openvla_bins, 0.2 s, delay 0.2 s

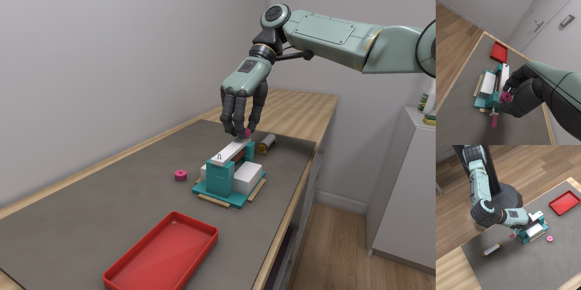R 64 -39 596, -3 91 41, -71 27 -65, 29, tips 19 31 149, 31 79 150, 8 79 149, -13 51 67. Camera 334, 2 -91 -41

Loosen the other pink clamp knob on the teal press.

128 128 128 126 182 152 76 128 129 128 128 128 128 128 129 128 128 127 133
